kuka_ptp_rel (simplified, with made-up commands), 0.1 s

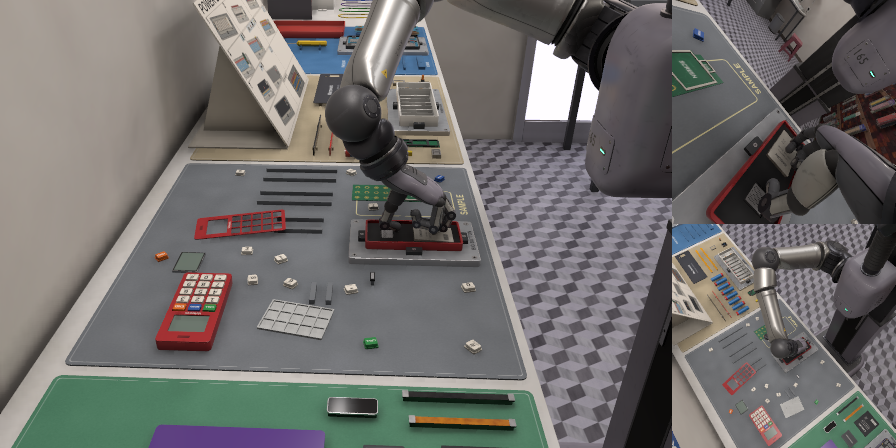R joints 112 17 56 100 142 76 58, 352 5 19, 5 0 -100, -100 -1 -5, 25, tips 13 13 90, 14 65 91, 5 37 62, -8 34 55. Torso joints 726. Base. Camera 417 764 473, 5 -86 -50, -100 -6 -1

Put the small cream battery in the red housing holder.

PTP_REL {A1 -0.29, A2 -0.08, A3 -0.17, A4 -0.14, A5 -0.19, A6 -0.20, A7 -0.13}
GRIP(25.3)
